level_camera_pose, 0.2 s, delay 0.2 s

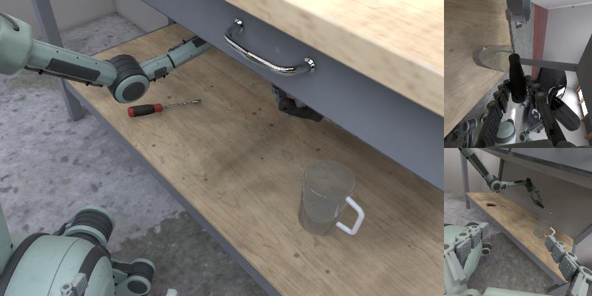R -123 519 265, 24 27 93, 97 -9 -22, 116. L 158 587 729, 34 40 -85, 39 -88 -27, 33. Camera 845, 0 70 71, 100 0 0
R469630316524527593597491478116 L539647432534540415539412473033

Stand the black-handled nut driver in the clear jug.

L539637426536525410554416498000
